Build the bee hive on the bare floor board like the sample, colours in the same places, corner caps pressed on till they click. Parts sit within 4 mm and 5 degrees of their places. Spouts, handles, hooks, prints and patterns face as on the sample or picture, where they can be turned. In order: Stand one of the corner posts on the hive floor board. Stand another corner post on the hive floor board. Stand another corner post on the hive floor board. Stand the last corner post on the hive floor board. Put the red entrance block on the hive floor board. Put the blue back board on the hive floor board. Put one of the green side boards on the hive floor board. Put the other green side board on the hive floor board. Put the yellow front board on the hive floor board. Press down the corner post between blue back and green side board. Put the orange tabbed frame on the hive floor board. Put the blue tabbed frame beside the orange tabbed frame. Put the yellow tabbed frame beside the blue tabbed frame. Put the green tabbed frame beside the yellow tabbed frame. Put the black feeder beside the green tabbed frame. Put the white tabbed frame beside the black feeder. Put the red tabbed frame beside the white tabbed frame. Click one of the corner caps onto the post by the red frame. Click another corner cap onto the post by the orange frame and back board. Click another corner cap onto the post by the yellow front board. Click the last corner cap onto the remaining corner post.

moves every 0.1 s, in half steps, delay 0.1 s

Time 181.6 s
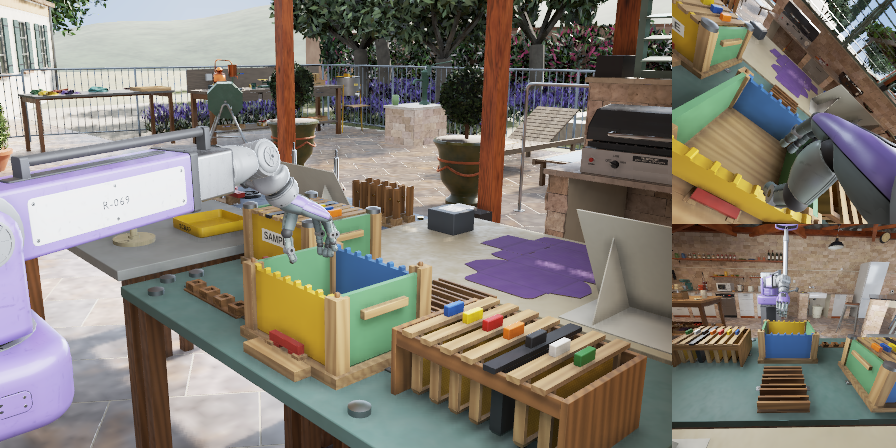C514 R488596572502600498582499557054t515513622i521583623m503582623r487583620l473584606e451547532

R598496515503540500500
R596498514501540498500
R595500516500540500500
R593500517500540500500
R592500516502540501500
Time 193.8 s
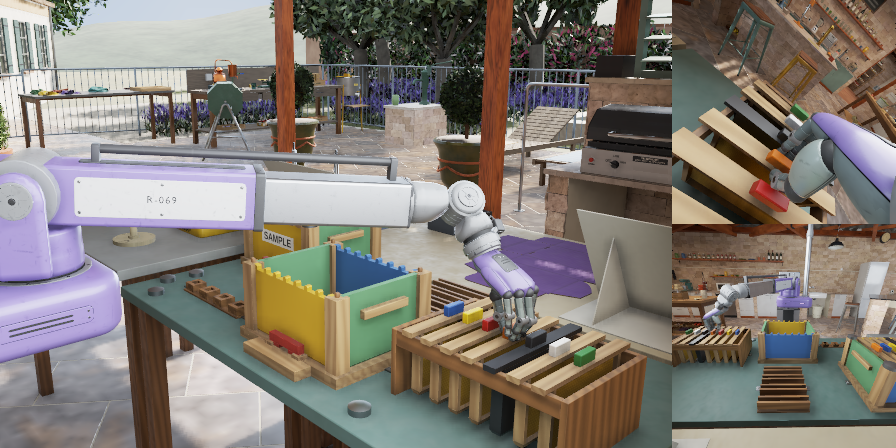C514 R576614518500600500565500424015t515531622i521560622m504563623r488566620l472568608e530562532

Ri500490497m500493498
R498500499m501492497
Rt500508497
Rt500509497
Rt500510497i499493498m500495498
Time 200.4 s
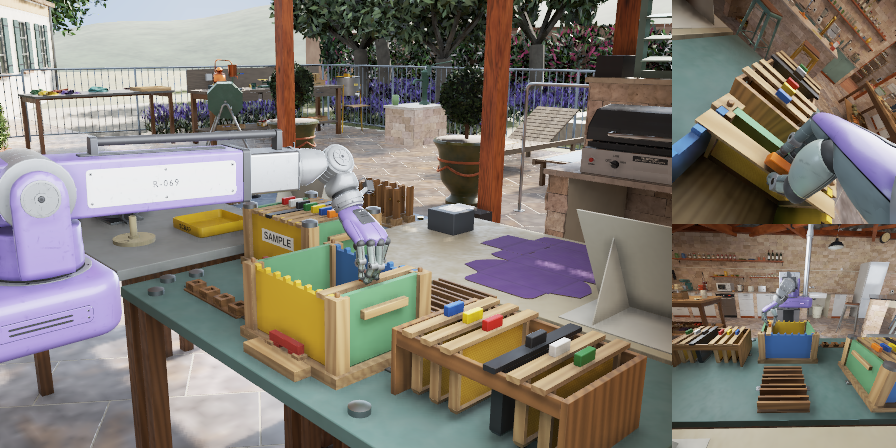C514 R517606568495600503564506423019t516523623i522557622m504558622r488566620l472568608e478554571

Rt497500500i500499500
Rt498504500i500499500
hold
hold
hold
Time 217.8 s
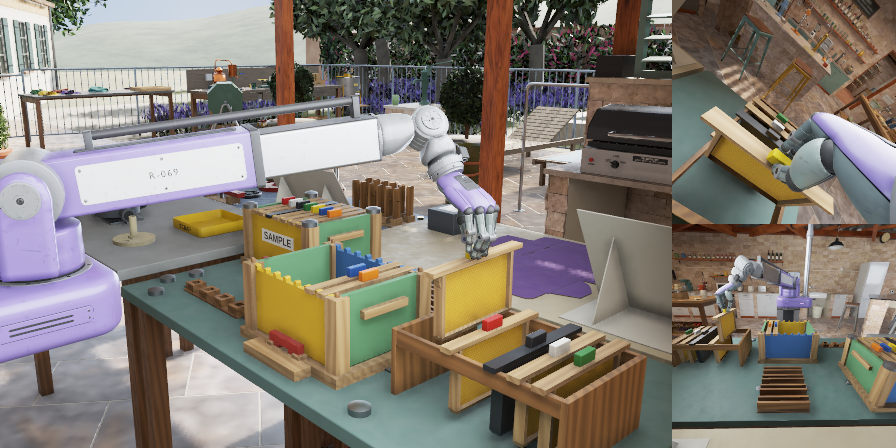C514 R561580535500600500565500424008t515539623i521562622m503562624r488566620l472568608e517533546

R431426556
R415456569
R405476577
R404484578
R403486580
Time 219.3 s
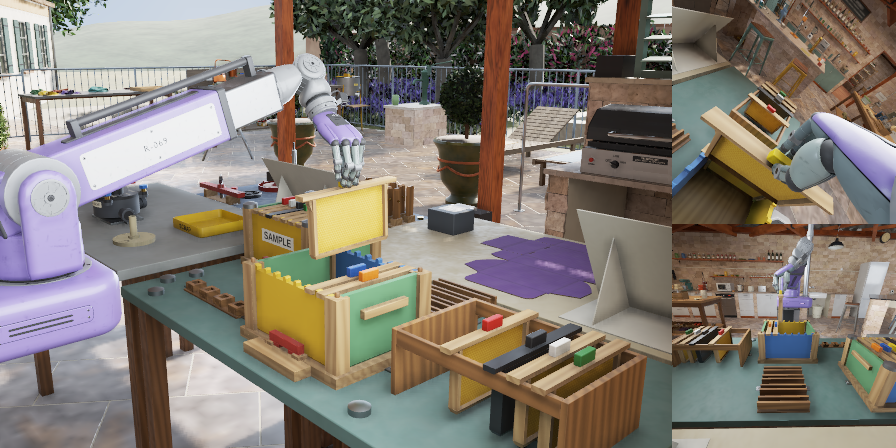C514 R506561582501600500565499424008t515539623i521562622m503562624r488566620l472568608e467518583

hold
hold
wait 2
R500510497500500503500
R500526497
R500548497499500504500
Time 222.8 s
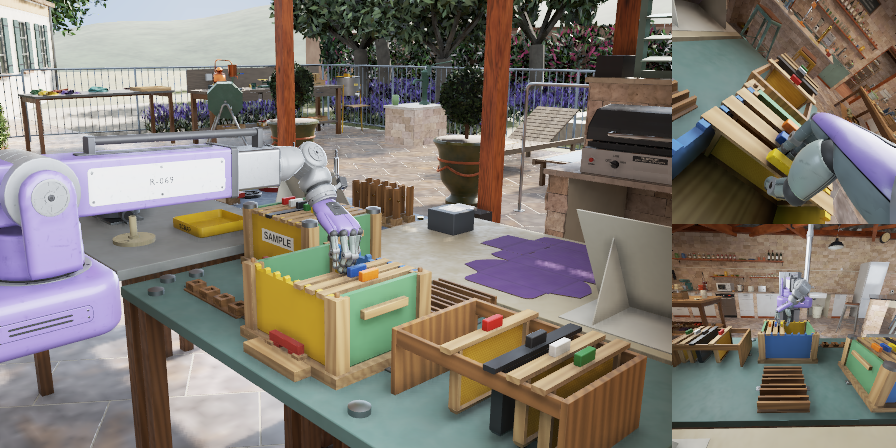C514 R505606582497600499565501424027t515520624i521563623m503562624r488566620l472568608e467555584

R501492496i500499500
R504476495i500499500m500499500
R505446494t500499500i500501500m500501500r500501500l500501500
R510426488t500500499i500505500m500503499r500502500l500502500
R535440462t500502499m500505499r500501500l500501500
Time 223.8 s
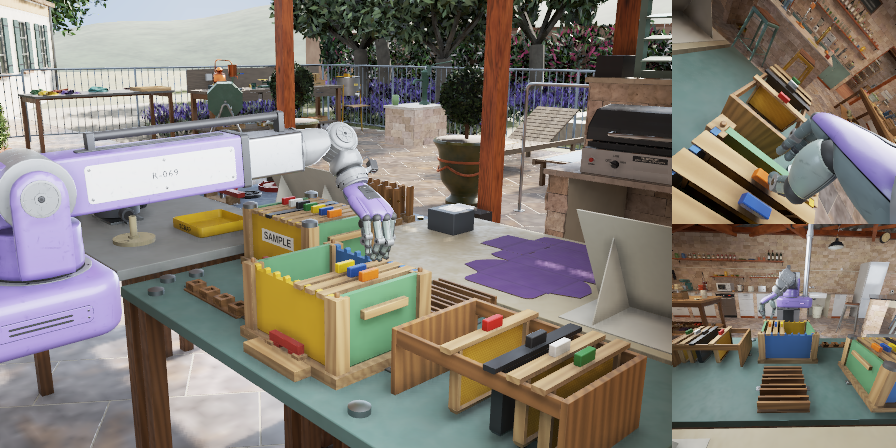C514 R522595565497600500565501424025t515527622i521566623m504567623r487567620l472569608e480545572

R588510412
R591510412t500501500
R588512412500500497500
R590512411
R588510412
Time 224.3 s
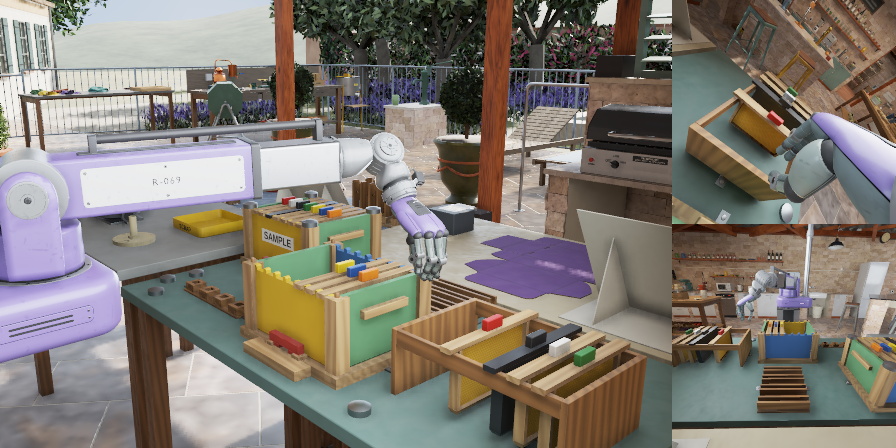C514 R544598544498600500565501424024t515528622i521567623m504567623r487567620l472569608e499547555

R590510414
R591510412500500497500
R588510412
R590510411498500496500
R588512412
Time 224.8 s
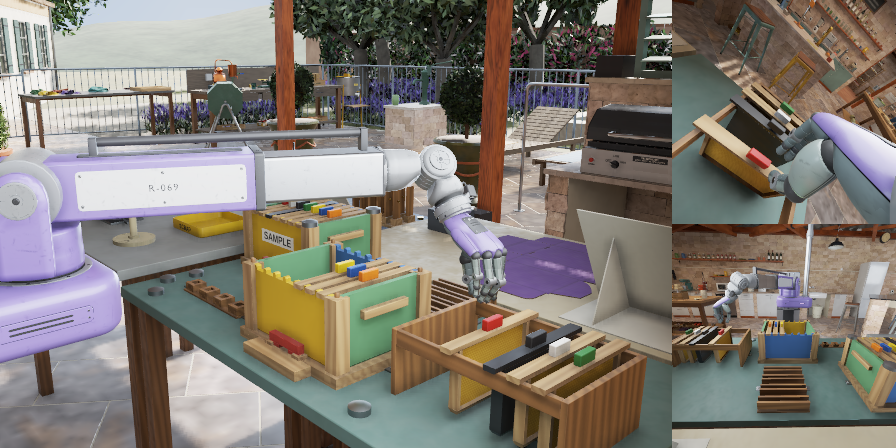C514 R566600523498600500565501424023t515528622i521567623m504567623r487567620l472569608e519549538

R589512415
R588510412
R584510417
R577508426500500497500
R563508438
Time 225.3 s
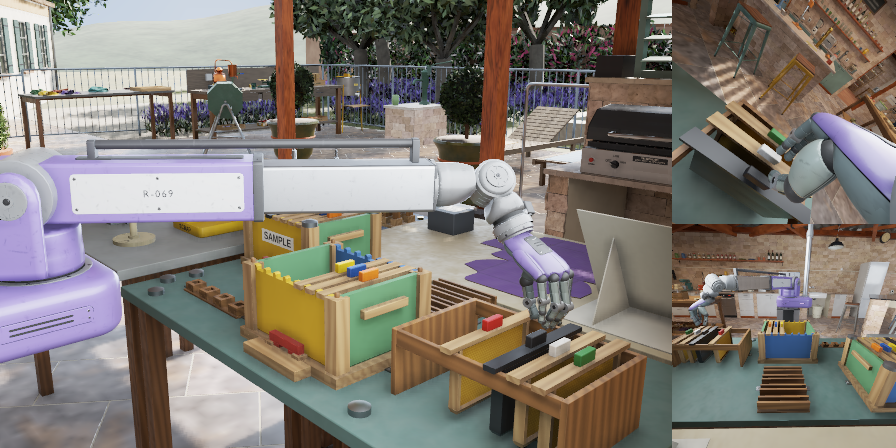C514 R587603503499600500565500424023t515528622i521567623m504567623r487567620l472569608e539552521

R551504449
R534502466
R522500477
R509500489
hold
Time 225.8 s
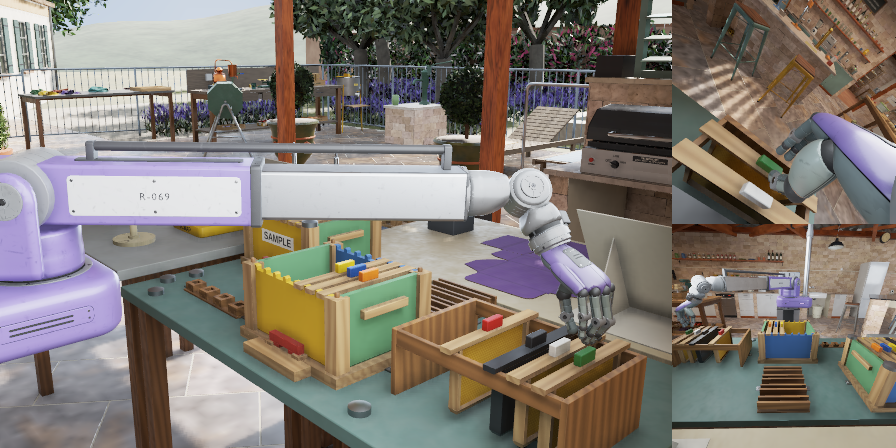C514 R597604493500600500565500424023t515528622i521567623m504567623r487567620l472569608e551553511

hold
hold
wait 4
R497496503
hold
hold
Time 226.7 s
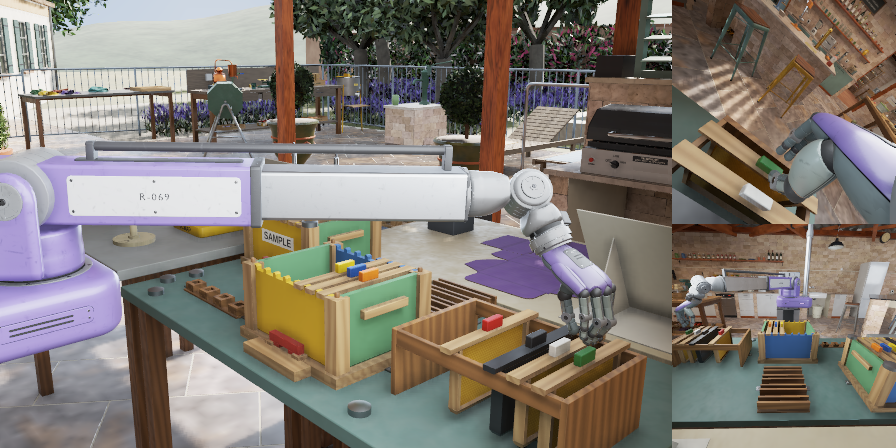C514 R597604493500600499565499424023t515528622i521567623m504567623r487567620l472569608e551554511

R498498499
hold
R498506499
R500518497
R501530496
R501538496
R498536499
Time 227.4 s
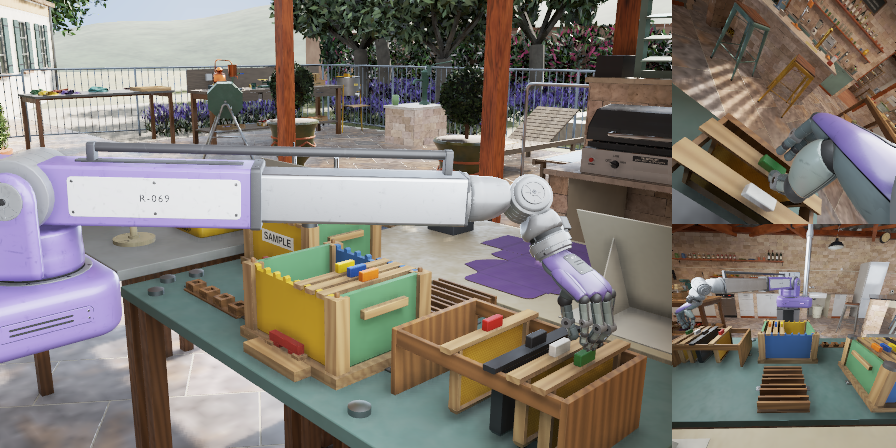C514 R597608493500600499565499424023t515528622i521567623m504567623r487567620l472569608e551556511

R497530500
R497518500
hold
hold
hold
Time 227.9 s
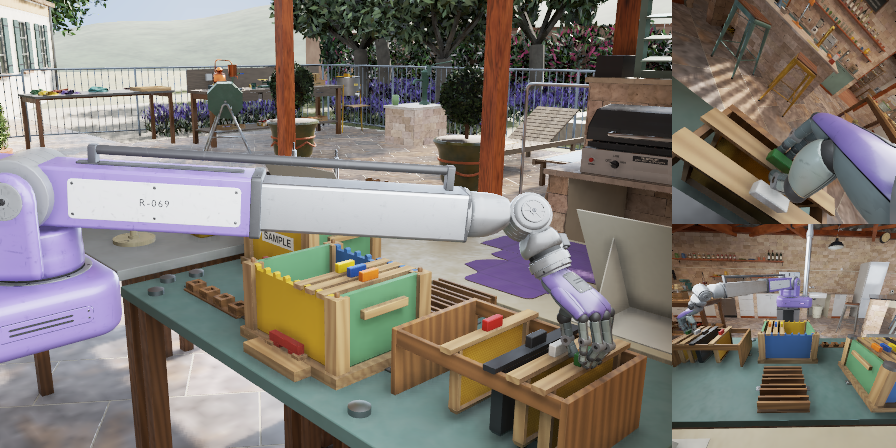C514 R597614493500600500565500424023t515529622i521567623m504567623r487567620l472569608e551562511

Rt499500500i500494499m499495500r500499500l500498500
Rt499512499m500494499
Rt498514498i500494499m500494499r500499500
Ri500495499m500493498
Rt501508498i500495499m500493498
Ri501496499
Rt502507498i501496499m500493498
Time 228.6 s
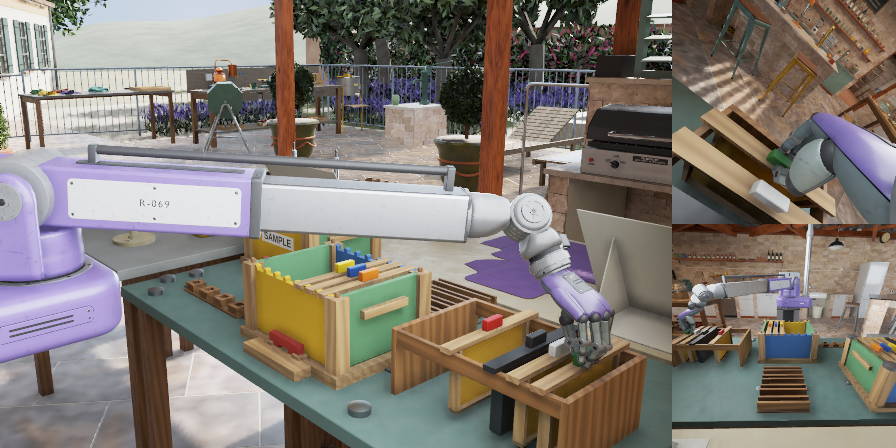C514 R597614493500600499565499424009t514537622i521561622m504561623r488566620l472567608e551562511

Rt502507498
hold
Rt502508498m501495498
hold
hold
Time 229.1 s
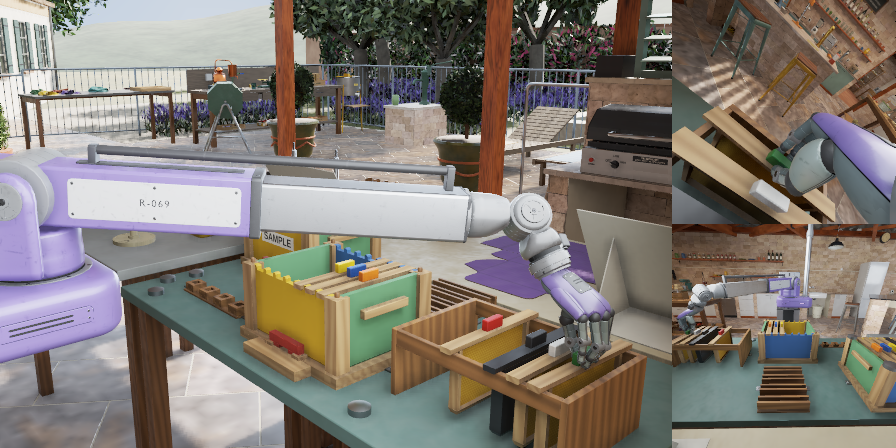C514 R597614493500600499565499424009t515536622i523561622m503560623r488566620l472567608e551562511

R498486499
R498470499
R498442499
R497418500
R499396502
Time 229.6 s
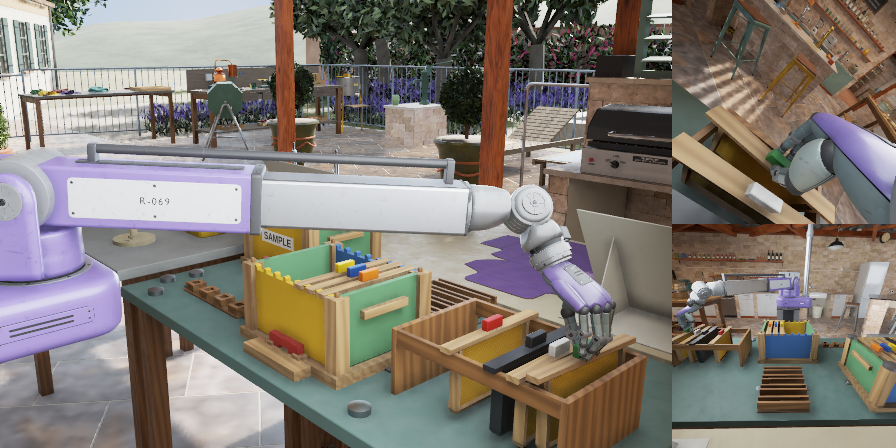C514 R597609493500600499565499424009t516536623i523561622m504560623r488566620l472567608e551558511

R499384502
R498376499
R497374500
R496374502
R491382508
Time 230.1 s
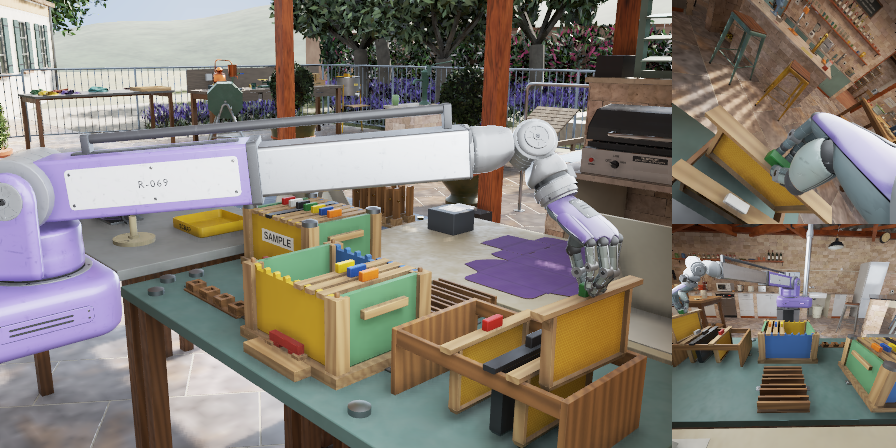C514 R597582493500600499565499424009t516536623i523561622m504559623r488566620l472567608e551534511

R464414533
R434450562
R414478582
R409490585
R409496585
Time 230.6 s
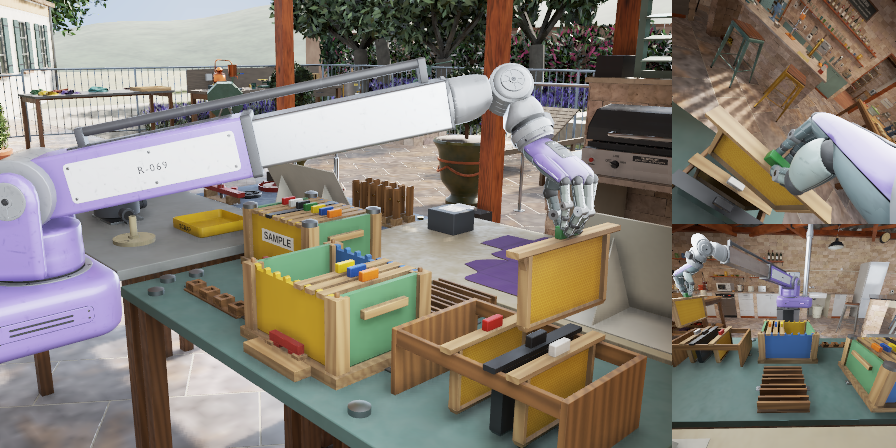C514 R587564503501600499565499424009t516536623i523561622m504559623r488566620l472567608e541519519

R411496585502500501500
R410496586
R410496586
R411496585
R410496586
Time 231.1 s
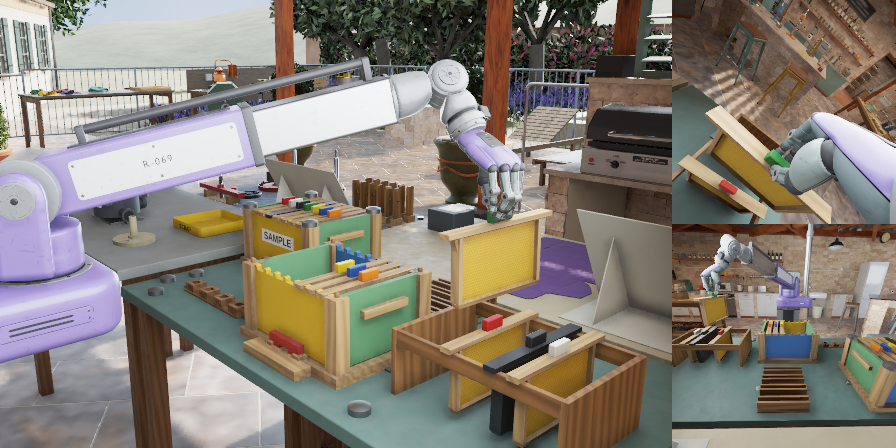C514 R566563524501600500565499424009t516536623i523561622m504559623r488566620l472567608e521518537

R410496586
R410496586
R410496586
R411496585
R411496585
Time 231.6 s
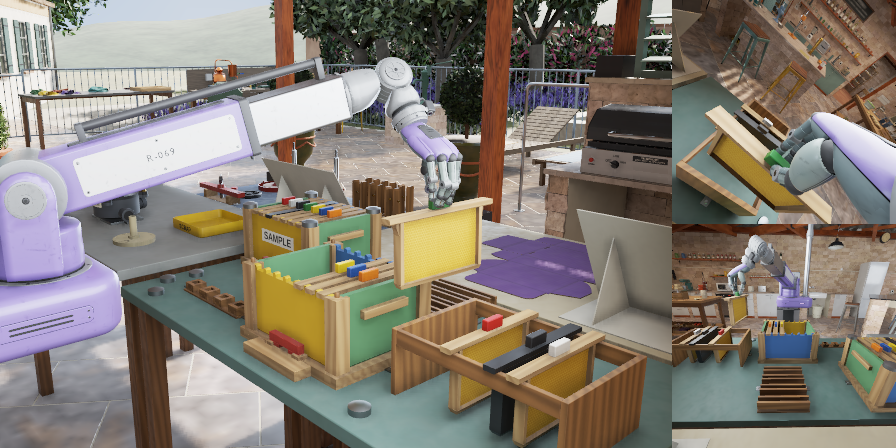C514 R544562545501600499565499424009t516536623i523561622m504559623r488566620l472567608e500518554

R410496586
R411496585
R411496585
R411496585
R413496586
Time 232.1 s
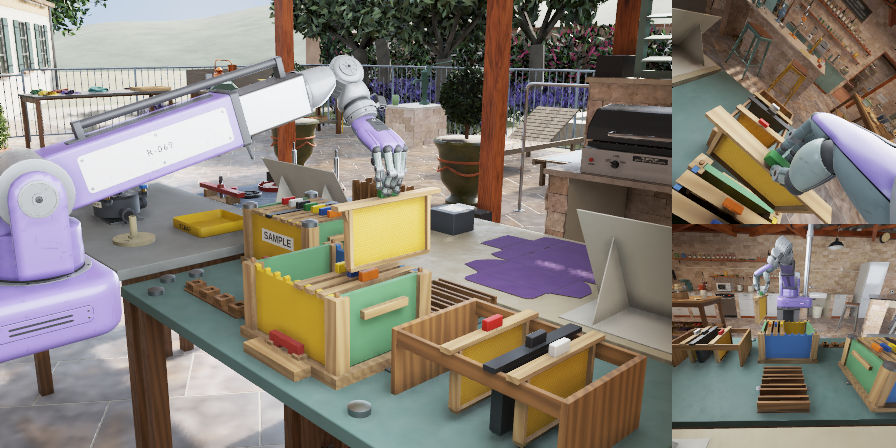C514 R523562565501600499565499424009t516536623i523561622m504559623r488566620l472567608e481518571

R418498580
R423498574
R438500560
R451502548
R467508532
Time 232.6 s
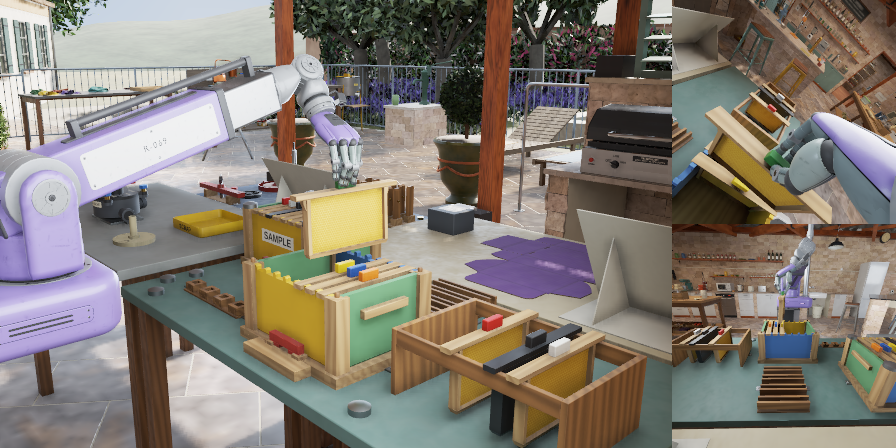C514 R504561584501600499565499424009t516536623i523561622m504559623r488566620l472567608e465518586

R479508519
R491506508
R497502500502500501500
hold
hold
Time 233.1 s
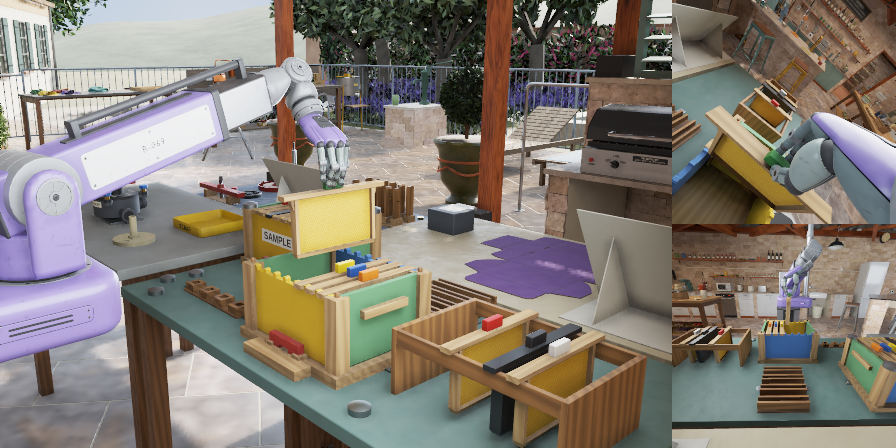C514 R499563589500600500565500424009t516536623i523561622m504559623r488566620l472567608e461519590

hold
hold
hold
hold
R501498496
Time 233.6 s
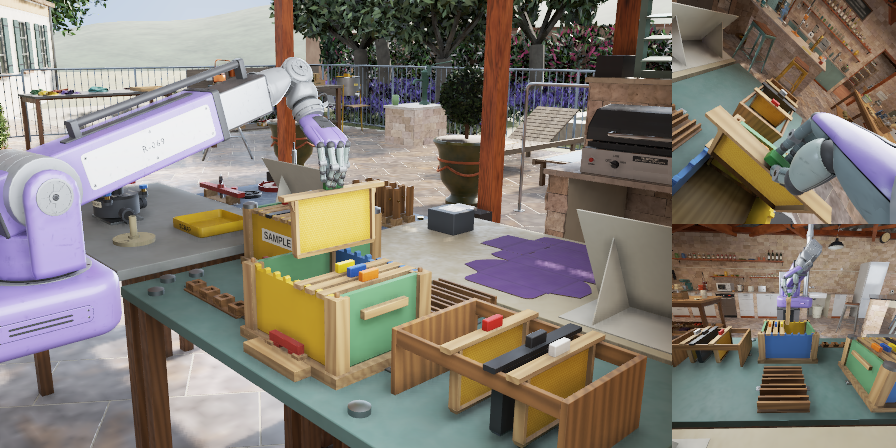C514 R499563589500600500565500424009t516536623i523561622m504559623r488566620l472567608e461519590

hold
hold
hold
R501506496500496500500
R502516494502492501500
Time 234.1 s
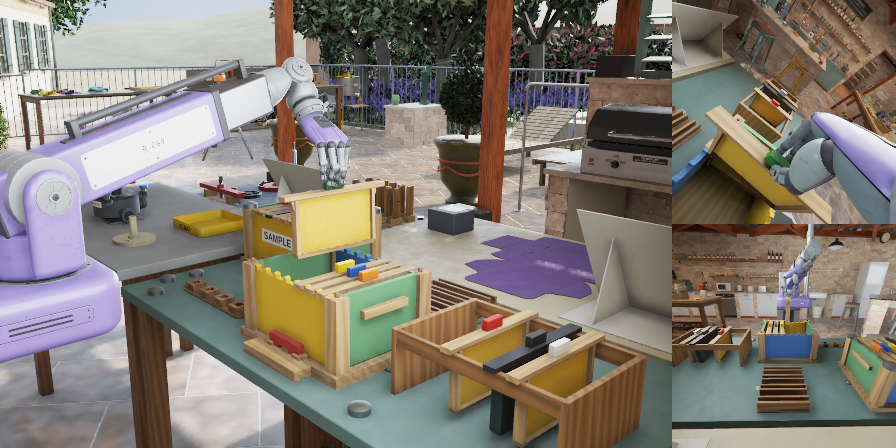C514 R499563589500600500565500424009t516536623i523561622m504559623r488566620l472567608e462519589

R502536491502488504500
R501554493502486504500
R502576494500490503500
R501588496
R500594497
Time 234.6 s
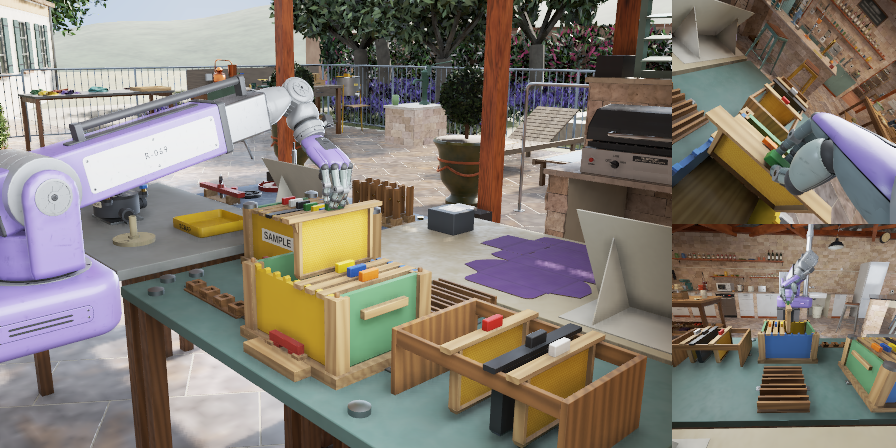C514 R500576588497600500572502430009t516536623i523561622m504559623r488566620l472567608e461527586

R498592499
R498584499
R500572497
R500554497
R500540497
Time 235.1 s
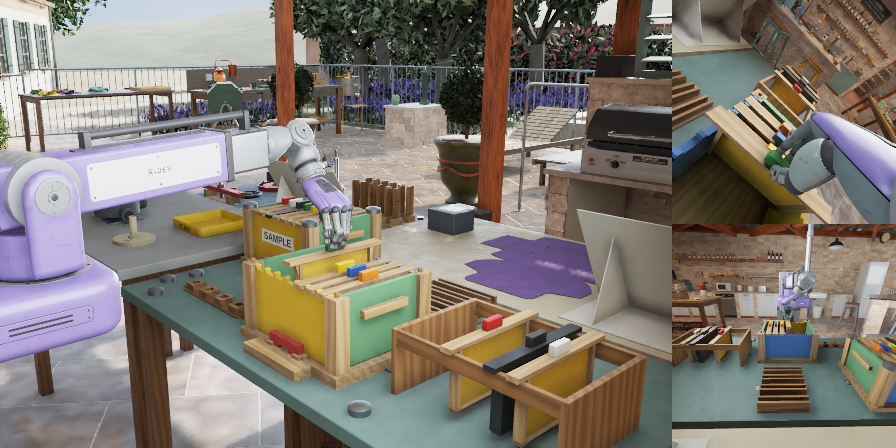C514 R499597588497600500571502430009t516536623i523561622m504559623r488566620l472567608e461545586

R500532500
R498526499
R500524497
R500518497
R500512497
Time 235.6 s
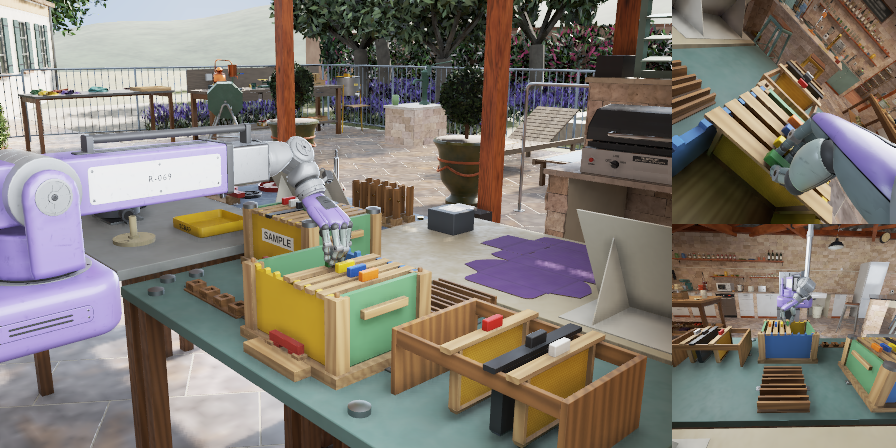C514 R499604588498600501572502430009t516536623i523561622m504559623r488565619l472567608e461552586

Rt500509497
Rt499509497r500502500
Rt498509497r500503500
Rt497509497
Rt497509497r500504501
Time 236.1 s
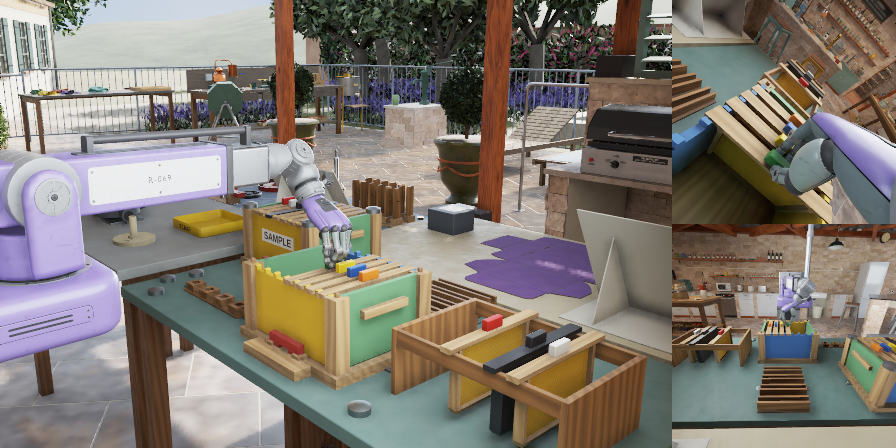C514 R499605588498600500572502430009t516536623i523560622m504559623r488565619l472567608e461554586

Rt497509497
Rt496489499i500499500m500499500r500502501
Rt499489500i500499500m500499500
Rt502487500
Rt502488500i500501500m500501500r500502501
Rt501495500
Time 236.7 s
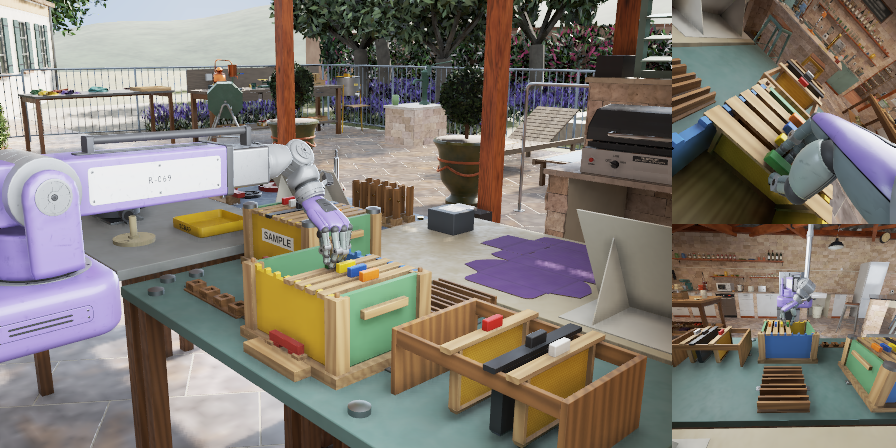C514 R499605588498600500571502430020t515524623i523560622m504558623r488565619l472567608e461554586

Rt500499500r500502501
hold
Rt500502500i500499500
Rr500502500
Rr500502499
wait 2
